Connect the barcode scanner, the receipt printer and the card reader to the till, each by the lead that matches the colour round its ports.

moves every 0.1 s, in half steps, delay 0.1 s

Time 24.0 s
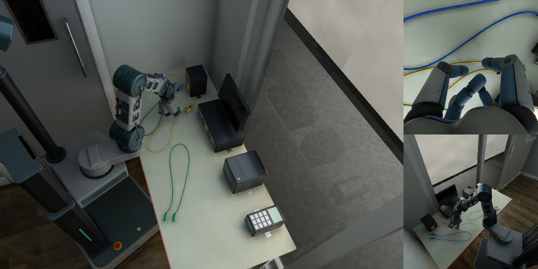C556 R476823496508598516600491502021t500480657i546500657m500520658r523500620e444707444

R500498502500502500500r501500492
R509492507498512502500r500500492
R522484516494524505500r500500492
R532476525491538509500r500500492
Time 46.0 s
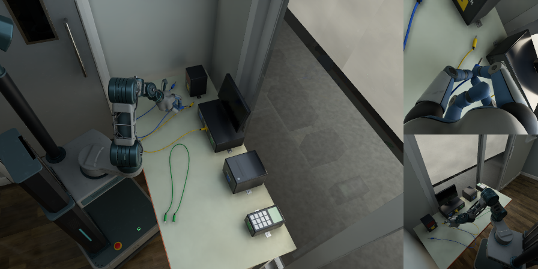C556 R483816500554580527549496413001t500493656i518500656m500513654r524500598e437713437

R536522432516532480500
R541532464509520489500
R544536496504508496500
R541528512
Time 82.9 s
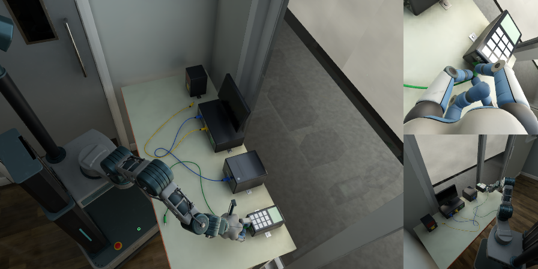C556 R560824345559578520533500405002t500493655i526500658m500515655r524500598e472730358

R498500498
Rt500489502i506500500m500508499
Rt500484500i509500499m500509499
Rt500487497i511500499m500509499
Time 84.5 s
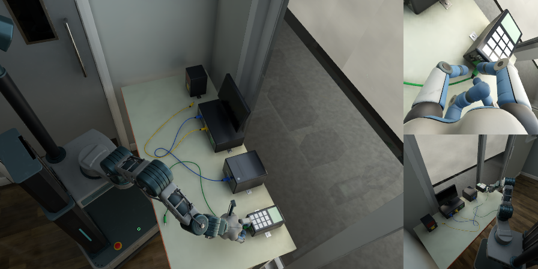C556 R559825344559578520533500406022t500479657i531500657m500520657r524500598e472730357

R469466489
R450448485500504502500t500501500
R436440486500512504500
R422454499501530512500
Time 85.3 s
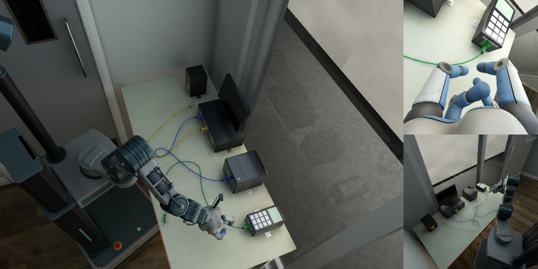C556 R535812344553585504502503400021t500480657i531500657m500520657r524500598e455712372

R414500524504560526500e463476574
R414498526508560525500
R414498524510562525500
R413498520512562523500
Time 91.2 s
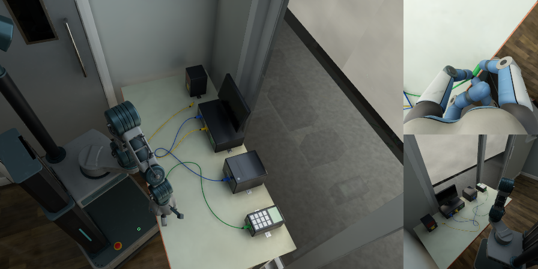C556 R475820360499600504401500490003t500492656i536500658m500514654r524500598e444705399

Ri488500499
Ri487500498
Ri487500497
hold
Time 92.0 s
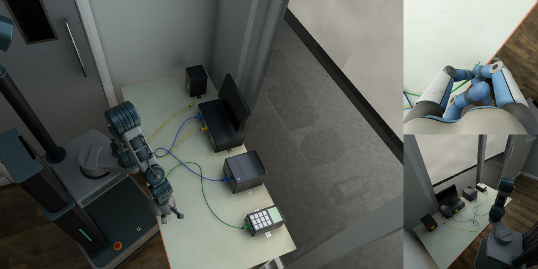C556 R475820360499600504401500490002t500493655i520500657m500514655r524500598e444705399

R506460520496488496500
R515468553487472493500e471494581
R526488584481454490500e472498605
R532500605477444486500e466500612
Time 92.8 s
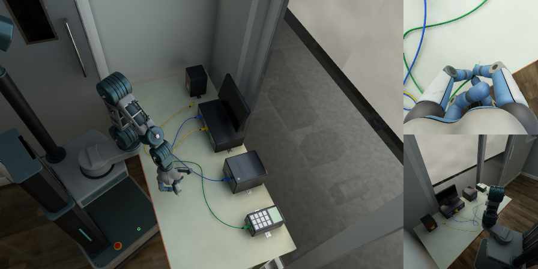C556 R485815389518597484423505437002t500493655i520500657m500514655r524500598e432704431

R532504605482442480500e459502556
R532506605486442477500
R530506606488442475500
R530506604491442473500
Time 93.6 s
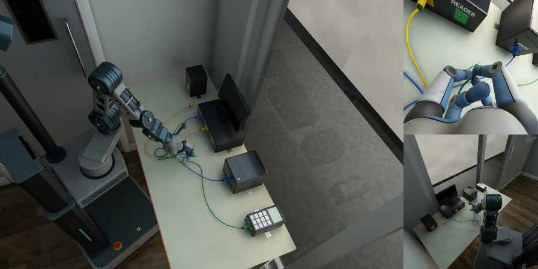C556 R500817434561579502499503400002t500493655i520500657m500514655r524500598e421706445

R542518582498456478500e535536483
R546530560499470486500e551538485
R548536538501486492500
R544528522502496498500
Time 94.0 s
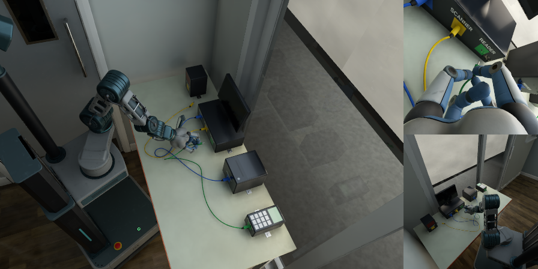C556 R509822449568571518526499403002t500493655i519500657m500514655r524500598e428713442

R538516515
R521506508
hold
hold
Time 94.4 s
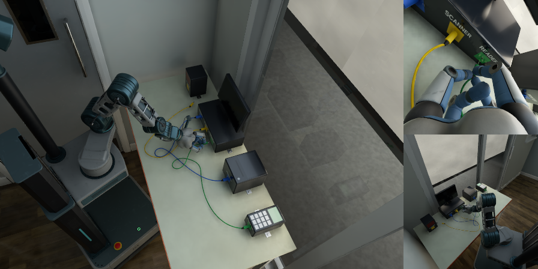C556 R515825452568571519527500404002t500493655i519500657m500514655r524500598e436717442

hold
hold
R504498502501502494500
R508496503503504490500
R509498505
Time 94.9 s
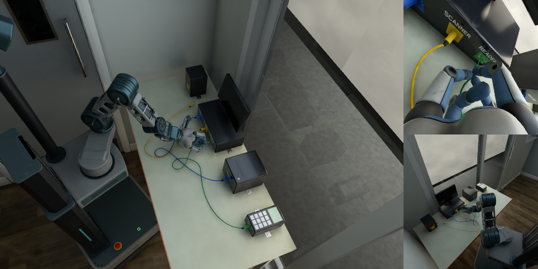C556 R515825452570569519526500403002t500493655i519500657m500514655r524500598e436717442

R508500503
R508500503
R506500501
R506500503
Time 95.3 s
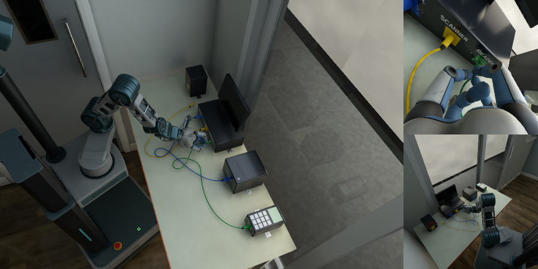C556 R517824453572567518525500403002t500493655i519500657m500514655r524500598e437718442

R506500503
hold
hold
R512500503
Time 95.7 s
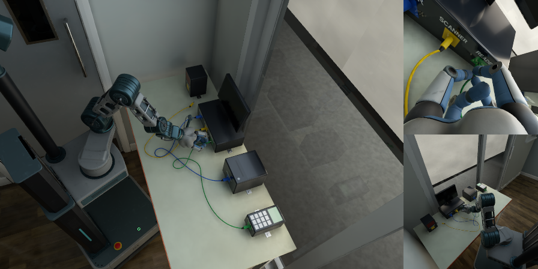C556 R518824453572567518525500403002t500493655i519500656m500514655r524500598e437718443

R519500506
R523498508i512500501
R523498510
R529498511i511500500
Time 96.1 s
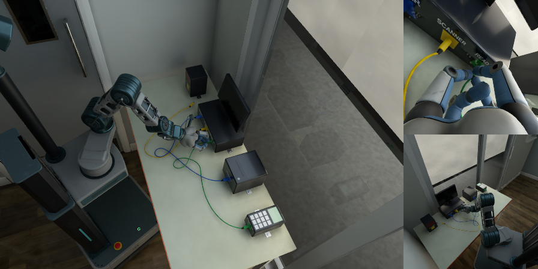C556 R520825454571568518525500403002t500493655i523500657m500514654r524500598e438718443

R531498511i507500500
R525500508i501500500
Ri499500501
hold
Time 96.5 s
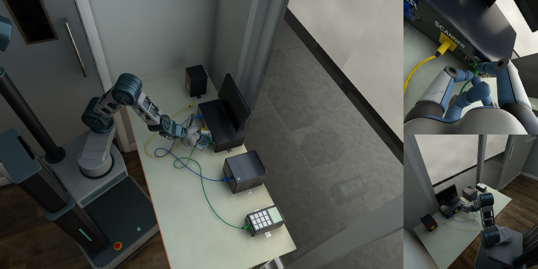C556 R521825455571568518525500403002t500495654i530500657m500515655r524500598e440719444

Ri497500501
Ri497500501
R516498504i499500500
R508498501
R502498498
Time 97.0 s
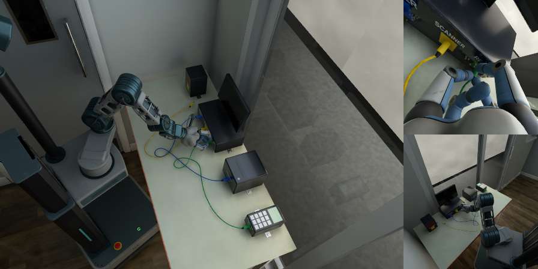C556 R521825455571568518525500403002t500495654i528500658m500516655r524500598e439719444

R498498496
R498498496
hold
hold
Rt500479504i503500500m500509499
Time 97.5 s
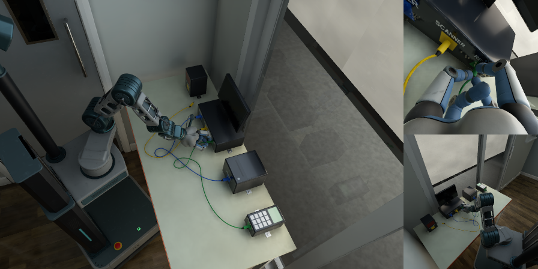C556 R521825454572567519525500403002t500494655i528500658m500515655r524500598e439719443

Rt500481502
Rt500482501i502500500m500509499
Rt500490501m500504502
Rt500500501m500499503
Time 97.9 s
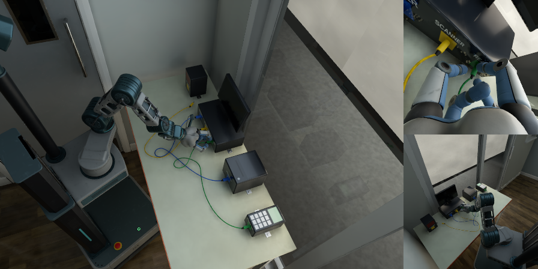C556 R520824454572567518525500403027t500476657i530500658m500522654r524500598e439718443

Rt500505501m500497503
Rt500507500
Rt500505500m500498501
hold
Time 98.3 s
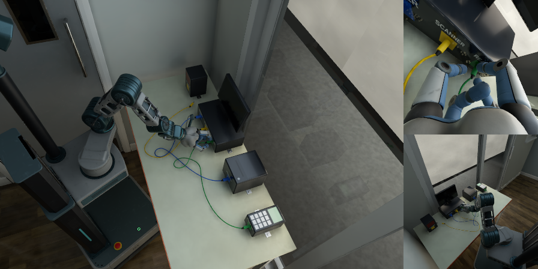C556 R520824454572567518525500403025t500477658i530500658m500521657r524500598e439718443

hold
hold
R485484493
R469466489
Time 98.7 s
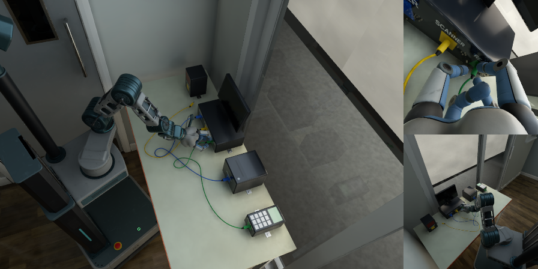C556 R520824454572567518525500403022t500480658i530500658m500520657r524500598e439718443

R453446490498498500500
R446440501494494505500
R451456537485484515500
R461478576476474524500
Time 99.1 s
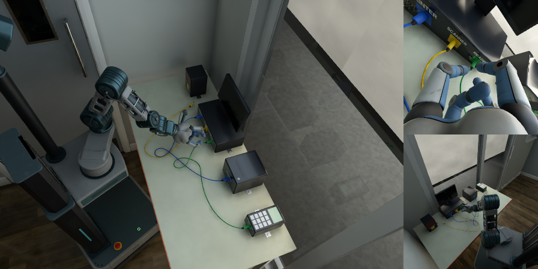C556 R510813453570569518528497404022t500480658i530500658m500520657r524500598e426711445

R469492599471470529500
R470496605469470531500
R472496605469470531500
R474496605469470529500
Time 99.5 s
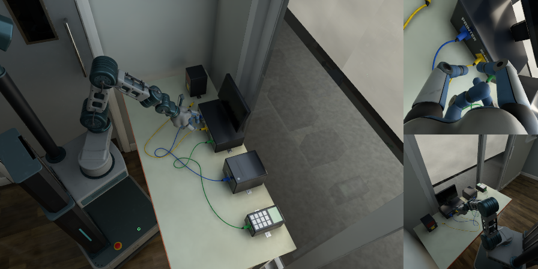C556 R503812474549586515550487414022t500480658i530500658m500520657r524500598e418708455

R472498605469468529500
R472498605469468529500
R474500605469470531500e534534567
R473502603471470531500
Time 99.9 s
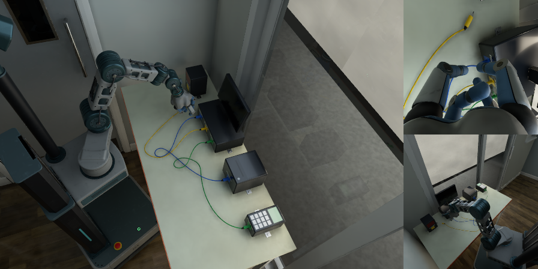C556 R497811496528596503571482432022t500480658i530500658m500520657r524500598e421711466

R475510599473470529500
R484520586476474522500
R495534557485484513500
R506540526
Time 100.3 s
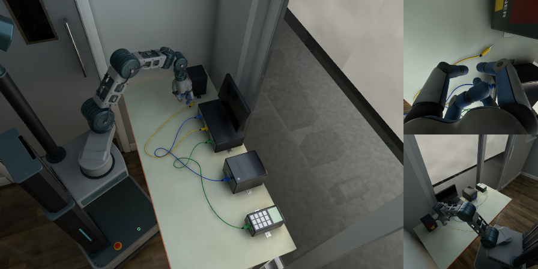C556 R492815515510599488586485451022t500480658i530500658m500520657r524500598e431721482

R508526503500500502500
R504510500
hold
hold
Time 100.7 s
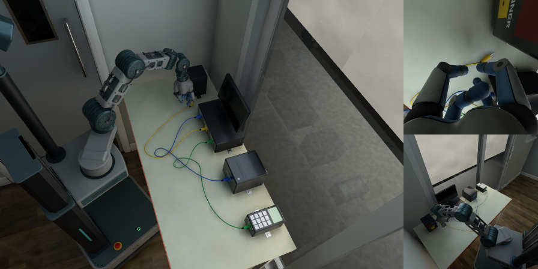C556 R493819516508599487587486452022t500480658i530500658m500520657r524500598e435725486

Ri513500500
hold
Ri513500500
hold
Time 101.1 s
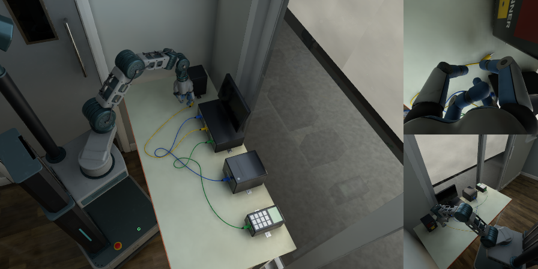C556 R493819516509599487587486452022t500480658i541500658m500520657r524500598e435725485

hold
hold
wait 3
R516510504
R531522511
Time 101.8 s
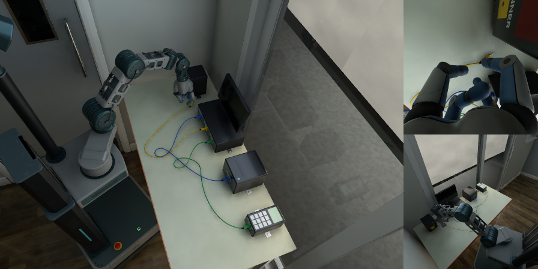C556 R493819516509599487587486452022t500480658i545500658m500520657r524500598e435725485

R535534511
R527536510
R517530506
R508524503
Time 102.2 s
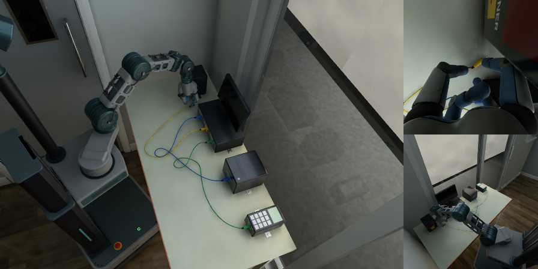C556 R499825518508599487586486452022t500480658i545500658m500520657r524500598e442731488

R502520500
R500516498
R500510500
hold
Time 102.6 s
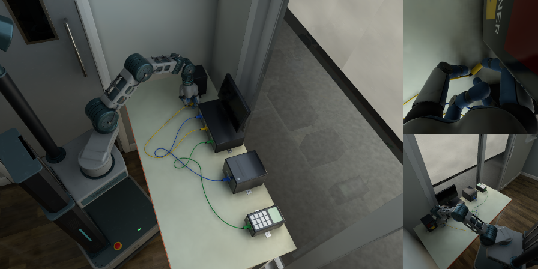C556 R500830519509599487587486452022t500480658i545500658m500520657r524500598e443733489

Ri500500499
hold
Rt500504501i501500500m500497500
Rt500506499m500493497
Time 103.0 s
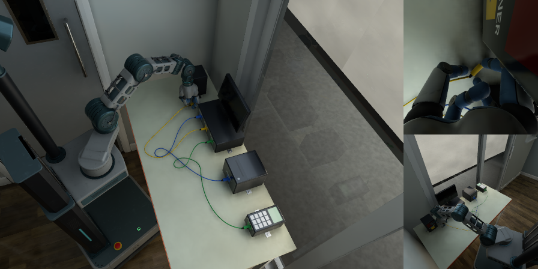C556 R500830519509599487586486452021t500480658i545500657m500520657r524500598e443733489

Ri500500501m500493497
Rt500503499i499500501m500493497
Ri498500501m500493496
Rm500493496
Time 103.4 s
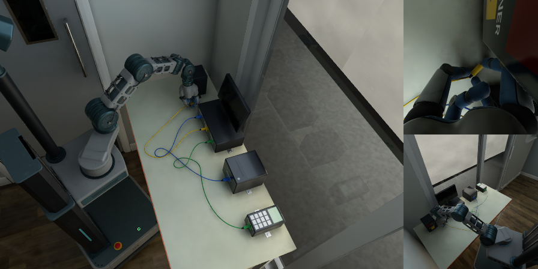C556 R500830519509599487586486452009t500485657i545500657m500514655r524500598e443733489

Rm500493496
Ri499500501m500493496
Ri500500501m500493496
Rt500502500i501500500
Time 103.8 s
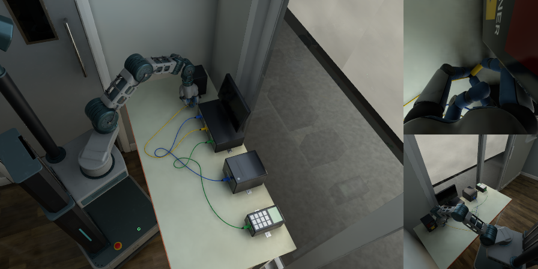C556 R500830519509599488586486452004t500485658i544500658m500508652r524500598e443733489

Rt500503499i502500499
Rt500504499i503500499
Rt500505499i503500499
Rt500496499m500503500
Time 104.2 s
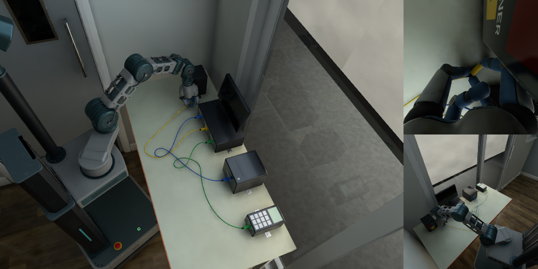C556 R500830519509599488586486452003t500485658i545500657m500507651r524500598e443733489

Rt500496499i501500500
Rt500496499i499500501m500503500
Rt500494500i497500501m500503500
Rt500496501i497500501m500503500
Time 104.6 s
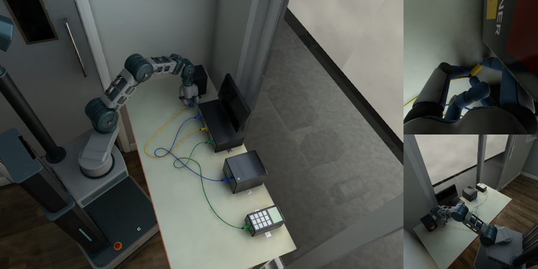C556 R500830519509599487586486452009t500482657i547500657m500509651r524500598e443733489

Rt500498501i497500501m500503500
Ri497500500m500504500
Ri497500500m500504501
Rm500505501
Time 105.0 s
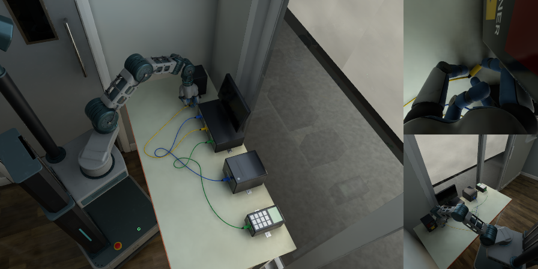C556 R500830519509599488586486452015t500478658i545500658m500513651r524500598e443733489

Ri500500499m500505502
Ri502500499m500505502
Ri503500499m500504501
Rt500499500
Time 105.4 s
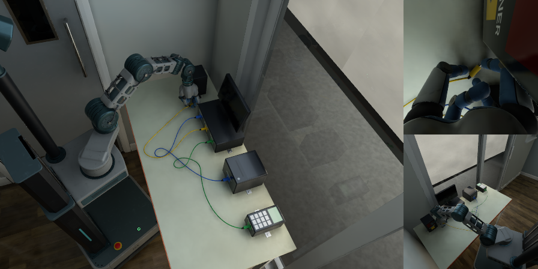C556 R500830519509599487587486452020t500479658i544500657m500518653r524500598e443733489

R500500498i501500500
R500484498t500498500
R500468500
R502458502t500501500m500500501
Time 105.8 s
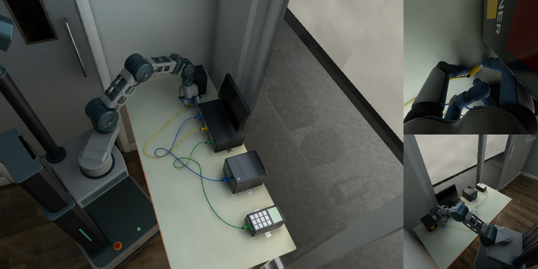C556 R500829519508599487587486452024t500478658i546500657m500521653r524500598e443733489

R502462500m500500503
R500476500t500502500
Rm500499503
hold
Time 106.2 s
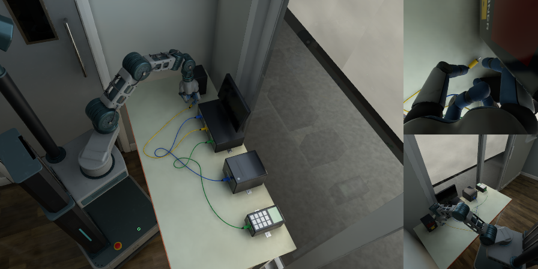C556 R500822519509599487586486452023t500479658i546500657m500521655r524500598e442730487

hold
R499516492
R497530486498498502500
R495534490
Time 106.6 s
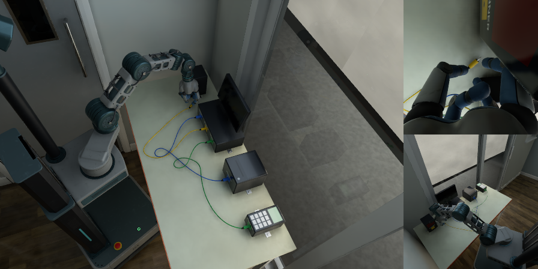C556 R500823518509599487587486452022t500479658i546500657m500520657r524500598e442730488

R498526496
R500522498
R502516498t500501500m500501501
R502510498m500502501
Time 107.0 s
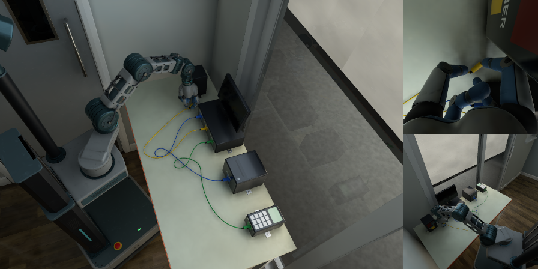C556 R499829517508599486587487453021t500479658i546500657m500519657r524500598e443732488

R500504498i499500501m500502501
Ri497500501
hold
Rt500504501m500497500
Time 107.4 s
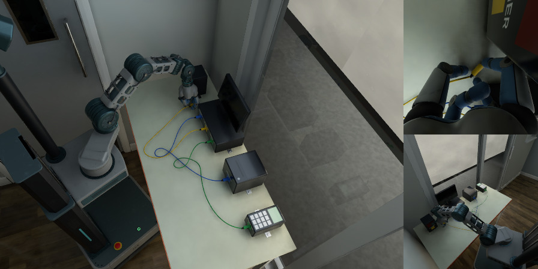C556 R499830517508599486587486453021t500480658i545500657m500521658r524500598e443732488

Rt500507499m500493497
Rt500508498i502500501m500493497
Rt500510496i504500500
Rt500509496i505500500m500497499
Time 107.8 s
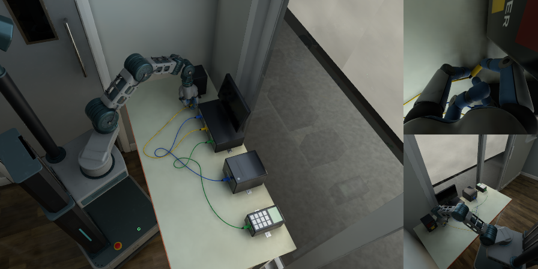C556 R499830517508599486587487453010t500486657i543500658m500516656r524500598e443732488

Rt500509496m500498499
Rt500509495i503500499m500497498
Rt500509495i501500499m500496498
R500500502t500510495i499500499
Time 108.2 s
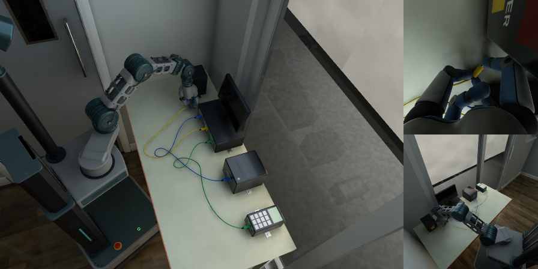C556 R499830517508599487587487453003t500493655i547500657m500516656r524500598e443732488

Rt500509495i498500500
Rt500509495
R500500498
hold
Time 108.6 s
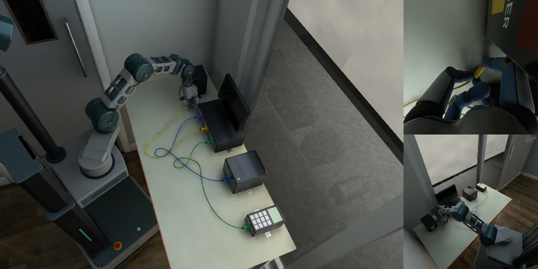C556 R499830517508599486587487453002t500497653i546500657m500518657r524500598e443732488

hold
R492498497
R480496496
R474496496
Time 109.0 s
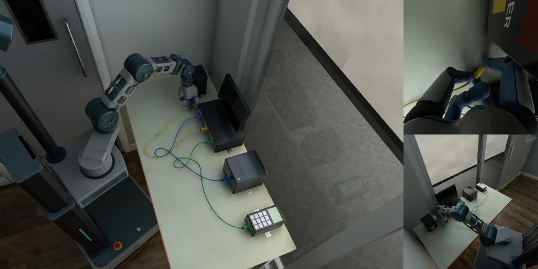C556 R499830517508599486587487453002t500498653i546500657m500519657r524500598e443732488

R476498498
R480502496
R480502496
R486502497
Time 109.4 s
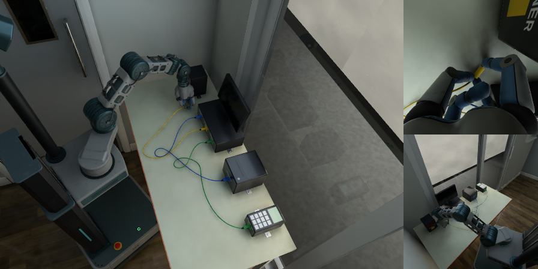C556 R494830516508599487587487453002t500498653i546500657m500519657r524500598e439729487

hold
hold
hold
Rt500492504m500503500
